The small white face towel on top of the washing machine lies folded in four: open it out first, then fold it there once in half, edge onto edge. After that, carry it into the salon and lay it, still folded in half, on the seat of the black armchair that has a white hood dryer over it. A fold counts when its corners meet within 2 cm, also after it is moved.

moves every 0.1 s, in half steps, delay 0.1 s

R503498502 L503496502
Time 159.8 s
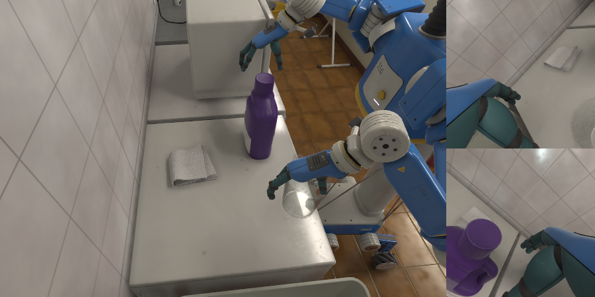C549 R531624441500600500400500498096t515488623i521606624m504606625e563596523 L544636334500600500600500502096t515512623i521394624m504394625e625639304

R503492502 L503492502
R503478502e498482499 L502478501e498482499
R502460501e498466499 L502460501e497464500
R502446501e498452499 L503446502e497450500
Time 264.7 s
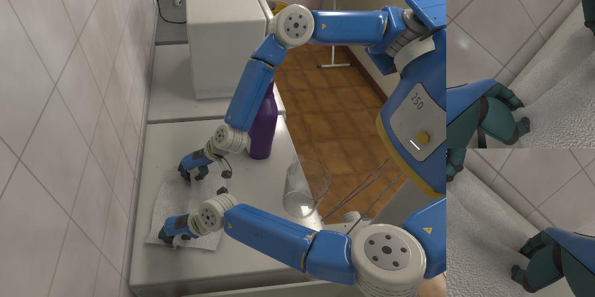C549 R478688379498600505401497510010t517541620i521564624m504569624e544583421 L473688328498600500600502492012t517460620i520436623m504430623e566612285

R504508501t499493503m500498501 L504506501t499508503m500501501
Rt499495502i500501501 L502508501i500499501
Rt499492502i500503501m500501501 Lt499508502i500496501m500499501
Rt499485502i501508501m500506500 Lt499513502i500492501m500495501
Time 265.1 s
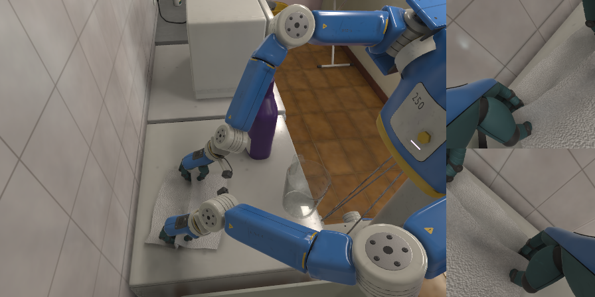C549 R478688379497600505401497510014t516537622i521564624m504568625e544583421 L473688328498600500600502492017t516465622i521436624m504431624e566612285

Rt499481502i501511501m500508500 Lt499517502i500488501m500493501
Rt499482502i501511501m500508501 Lt500516502i500489501m500493501
Rt500484502i500510501 L503510500t500514502i500491501m500494501
Rt500487501 Lt500512501i500493501
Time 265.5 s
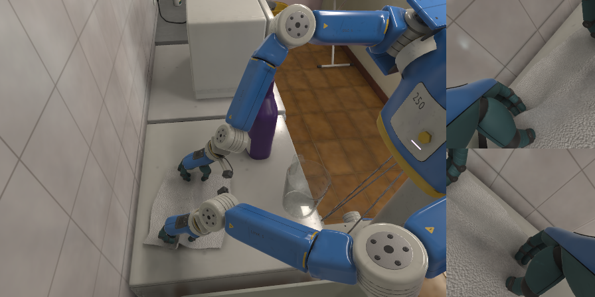C549 R479688379498600505401497510039t515522624i521575625m504576626e544583421 L473688328498600500600502492039t515478624i521425625m504424625e566612285

Rt500489500i500506500 L503510500t500511501m500497501
R503510502t501490500m500500499
Ri500502500 Lt501507501
R502508501t501501501i500497501m500497500 L501510498t501499500i500503500m500503500
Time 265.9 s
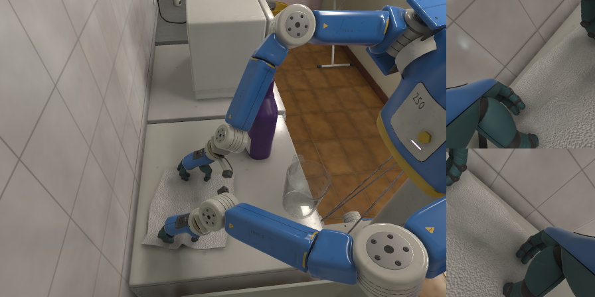C549 R479688379498600505401497510049t515514624i521579625m504577625e544583422 L473688328498600500600502492049t515485625i521421625m504422625e566612285

Rt500505500i500496500 L501508498t501487498i500507499m500504499
Ri500495500 Lt502474495i500515497m500508498
Rt501505500 Lt503465490i500520495m500510497
Rt501501500i500499500 Lt502475492i500517496m500509498
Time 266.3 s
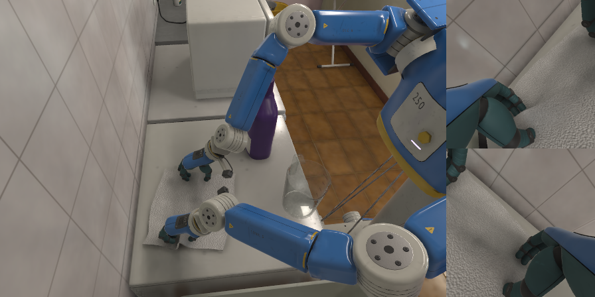C549 R479687379498600505400498510044t514516624i521576626m504574625e544583421 L473688328498600500600502492016t516463620i521435623m504430623e566612285

Rt502513499i500492499m500495499 L502506501t501492498i500508499m500506500
Rt503525495i500485497m500491498 Lt500502502i500502501
R503508502t503530493i499481496m500489497 L502506501t499505503i500500501m500501501
Rt502518495i499487497m500492498 L502508501t499506503i500499501m500501501
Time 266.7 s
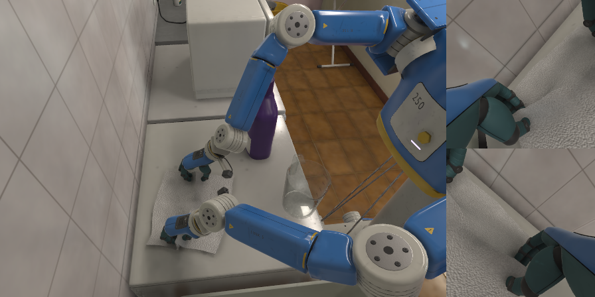C549 R479688379498600505401498510013t517536621i521563623m504566624e544584421 L473688328498600500600502492007t517459620i521439623m504435623e566612285

Rt500503500i500496500m500495500 Lt499506503
R500504503t499496502i500500501m500498501 Lt499506502i500497501
R500506503t499495502i500501501 Lt499506502m500500501
Rt499494502 Li500496501
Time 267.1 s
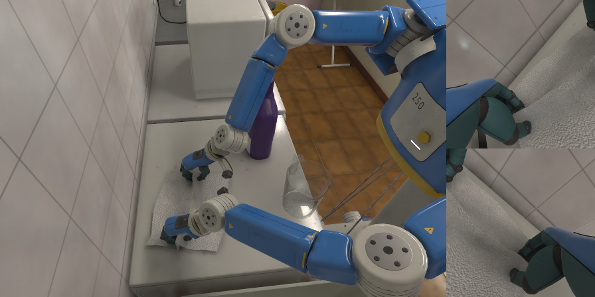C549 R478688379498600505401497510010t516536622i520560623m504562624e544584421 L473688328498600500600502492013t516464622i521438624m504435624e566612285

R503508502m500499501 Lt500506502m500500501
Rt499495502i501502501
Rt499493502i501504502m500501501 Lt500507502i500496502m500498501
Rt499491502i501508501m500506500 Lt500509502i500494502m500496501
Rt499489502i500510501m500508500 Lt500511502i500493502m500494501
R500510503t499489501i500510501m500508500 Lt500511501i500492501
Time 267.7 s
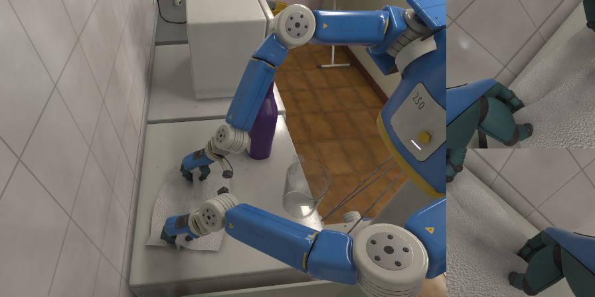C549 R479688379498600505401497510019t515531623i521565624m504566625e544584421 L473688328498600500600502492020t515469624i521435625m504433625e566612285

Rt500490502i500508502m500507501 Lt500510501i500493501m500495501
Rt500490502 Lt500510500i501493500
Rt500491502i500505501 L502510501t500509501m500497500
Rt500497501i500499500m500497500 Lt500503501i500498500m500499500
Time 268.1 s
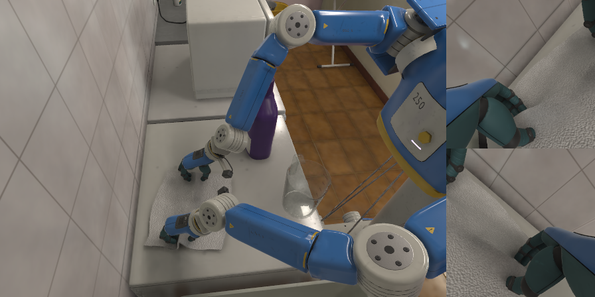C549 R479687379498600505401497510032t515524624i521571626m504573626e544584422 L473688328498600500600502492032t515477624i521430625m504429625e566612285

R502510501t501507499i500495499m500497499 L500508500t500491499i500506499m500503499
Rt501516496i500489497m500494498 Lt502479495i499514497m500507498
Rt502524493i500484496m500493498 Lt503469490i499521494m500511497
R500508503t502523492i499485496m500493498 Lt503474490
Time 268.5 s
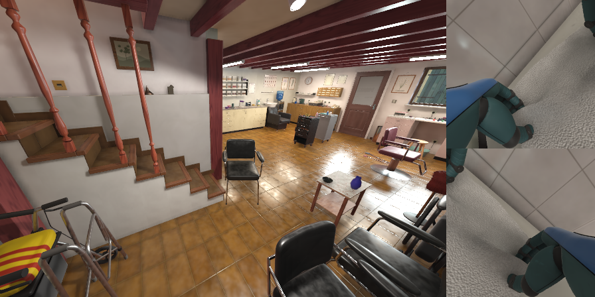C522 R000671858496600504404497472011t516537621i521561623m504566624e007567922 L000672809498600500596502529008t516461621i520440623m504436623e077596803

Rt502519492i499487496m500493498 L503506501i500513496m501507499
Rt502518492i499487495m500494498 Lt502483493
R502506503t503519492i500486495m500493498 Lt502482492i500514496m500506499
Rt503519492
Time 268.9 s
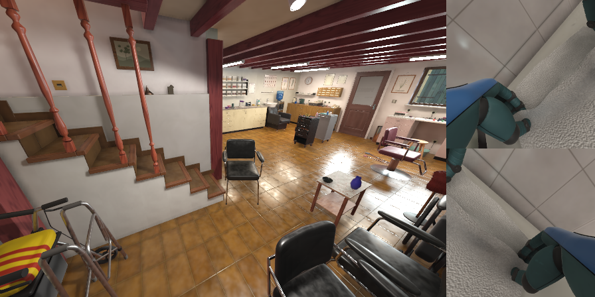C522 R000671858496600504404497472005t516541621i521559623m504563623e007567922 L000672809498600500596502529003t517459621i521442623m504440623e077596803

R499508503m501493498 L501508502t501484494i499512496
Rt502519492i499485495m501492498 Lt501482493i499513495m500505499
Rt502521490i499484494 Lt501481492i499514495m501506499
Rm500491497 L500510500t502479491i499516494m501507498
Rt503523490i499483494 Lt502478490i498517493m500507497
Lt502477489i498517493m500507497
Ri499483493 Li498518493
